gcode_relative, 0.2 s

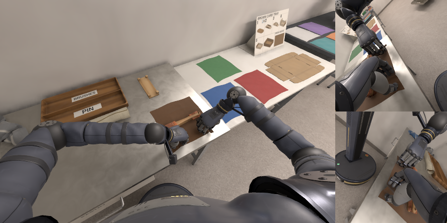R 395 -255 875, 0 1 -100, -34 94 1, 28, tips 15 24 124, 21 68 126, 4 67 125, -13 65 122, -28 72 110. L 343 -99 875, 0 -1 -100, -34 94 -1, 30, tips 15 -22 125, 21 -68 126, 4 -67 125, -12 -67 122, -28 -69 109. Base. Head -9 54. Camera 120 -10 1470, 58 -9 -81, -15 -99 0

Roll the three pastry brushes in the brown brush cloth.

T1 G91 G1 X0.0 Y2.1 Z-0.1 A0.0 B0.0 C0.0 S17.8
T1 M100 (thumb) 0.0 2.6 0.0
T1 M100 (index) 0.0 -1.3 0.0
T1 M100 (middle) 0.0 -2.9 0.0
T1 M100 (ring) 0.0 -3.8 0.0
T1 M100 (little) 0.4 -3.4 0.0
T2 G91 G1 X1.0 Y-2.2 Z0.2 A0.0 B0.0 C0.0 S19.5
T2 M100 (thumb) -0.3 -2.8 0.1
T2 M100 (index) 0.0 3.3 -0.8
T2 M100 (middle) 0.0 3.2 0.0
T2 M100 (ring) 0.0 3.3 0.0
T2 M100 (little) -0.1 3.1 0.0
